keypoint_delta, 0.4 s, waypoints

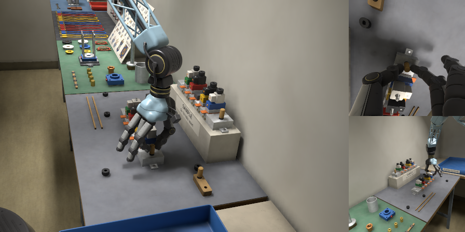R -15 615 941, -5 100 -4, -82 -7 -56, 14, tips 0 -19 174, 30 95 176, 0 18 177, -30 99 175. Camera 681, 4 47 88, 100 -9 0

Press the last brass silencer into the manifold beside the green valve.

R500500500506501504494500496t500498500i500516491m500504500r500514491
